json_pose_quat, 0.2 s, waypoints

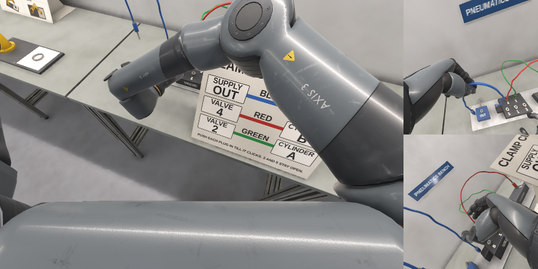R 614 103 210, 99 16 -4, 16 -99 5, 43, tips 17 17 123, 26 76 124, 6 76 125, -13 40 67. L 743 206 402, -5 -34 -94, -97 24 -3, 0, tips 16 -43 124, 24 -51 125, 6 -46 124, -14 -43 57. Base. Head 0 62. Camera 113 0 559, 47 0 -88, 0 -100 0
{"right": {"position": [0.614, 0.103, 0.210], "rotation": [0.038, -0.716, -0.078, -0.693], "gripper": 0.043, "thumb": [0.017, 0.017, 0.123], "index": [0.026, 0.076, 0.124], "middle": [0.006, 0.076, 0.125], "ring": [-0.013, 0.040, 0.067]}, "left": {"position": [0.743, 0.206, 0.402], "rotation": [0.129, 0.604, -0.777, 0.121], "gripper": 0.000, "thumb": [0.016, -0.043, 0.124], "index": [0.024, -0.051, 0.125], "middle": [0.006, -0.046, 0.124], "ring": [-0.014, -0.043, 0.057]}, "base": [0.000, 0.000, 0.000], "head": [0.000, 1.081]}

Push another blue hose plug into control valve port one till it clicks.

{"right": {"position": [0.615, 0.104, 0.209], "middle": [0.006, 0.077, 0.125]}, "left": {"position": [0.744, 0.207, 0.402], "rotation": [0.127, 0.604, -0.779, 0.115], "thumb": [0.022, -0.073, 0.109], "index": [0.022, -0.033, 0.117], "middle": [0.006, -0.033, 0.116], "ring": [-0.013, -0.042, 0.057]}}
